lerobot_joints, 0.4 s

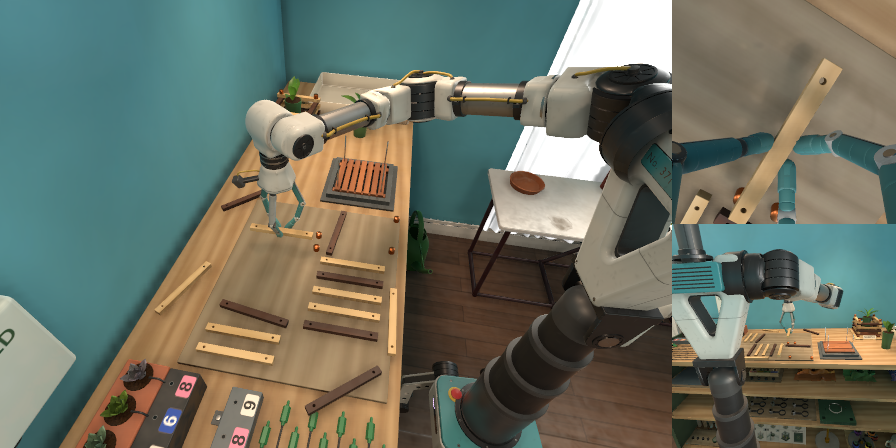R joints 70 37 -72 89 73 -94 143, 642 -205 65, 0 0 -100, -7 -100 0, 16, tips 0 -16 200, 11 9 199, -10 9 199. Torso joints 418. Base. Camera 461 407 721, 5 -70 -71, -99 -10 3
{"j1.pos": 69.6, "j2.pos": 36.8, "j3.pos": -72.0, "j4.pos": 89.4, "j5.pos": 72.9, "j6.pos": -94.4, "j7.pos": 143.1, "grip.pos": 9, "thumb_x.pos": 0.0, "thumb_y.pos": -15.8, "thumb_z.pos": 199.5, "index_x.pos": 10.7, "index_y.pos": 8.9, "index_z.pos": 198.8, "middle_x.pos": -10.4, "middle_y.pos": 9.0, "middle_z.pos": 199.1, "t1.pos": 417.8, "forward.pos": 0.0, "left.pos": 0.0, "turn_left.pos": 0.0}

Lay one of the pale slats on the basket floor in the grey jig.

{"j1.pos": 72.4, "j2.pos": 50.1, "j3.pos": -68.8, "j4.pos": 100.1, "j5.pos": 79.7, "j6.pos": -97.8, "j7.pos": 141.0, "grip.pos": 1, "thumb_x.pos": 0.0, "thumb_y.pos": -8.8, "thumb_z.pos": 197.5, "index_x.pos": 7.5, "index_y.pos": 2.9, "index_z.pos": 196.8, "middle_x.pos": -7.0, "middle_y.pos": 3.4, "middle_z.pos": 197.6, "t1.pos": 416.1, "forward.pos": 0.0, "left.pos": 0.1, "turn_left.pos": 0.0}
